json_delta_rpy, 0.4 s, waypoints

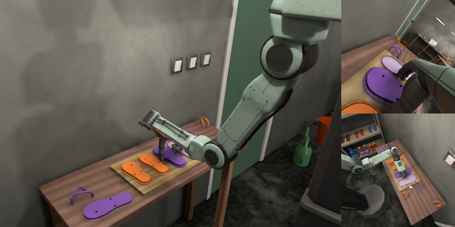R 573 -181 842, -2 -3 -100, -16 -99 3, 86, tips 20 3 149, 31 108 150, 8 108 150, -13 48 78. Camera -122 769 1616, 54 -73 -43, -79 -62 5

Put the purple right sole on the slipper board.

{"arm": {"position": {"x": -2.0, "y": 27.1, "z": 24.2}, "rotation": {"roll": 0.0, "pitch": 0.0, "yaw": 4.5}, "grip": 0.74, "thumb": {"thumb_x": -0.2, "thumb_y": 0.4, "thumb_z": 0.0}, "index": {"index_x": 0.0, "index_y": -0.4, "index_z": 0.0}, "middle": {"middle_x": -0.1, "middle_y": 0.1, "middle_z": -0.1}, "ring": {"ring_x": 0.0, "ring_y": 0.5, "ring_z": 0.8}}}
